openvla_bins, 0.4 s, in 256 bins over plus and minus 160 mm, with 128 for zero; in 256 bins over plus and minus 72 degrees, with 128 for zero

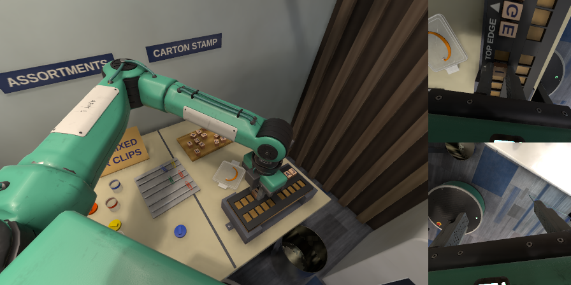R 600 178 176, 0 70 71, 93 26 -26, 110. L 123 141 537, 0 71 71, 51 61 -61, 21. Base. Head 22 45. Camera 559, 0 -70 -71

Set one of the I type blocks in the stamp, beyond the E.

128 128 128 128 128 128 255 128 132 133 128 128 128 0 128 128 128 128 128
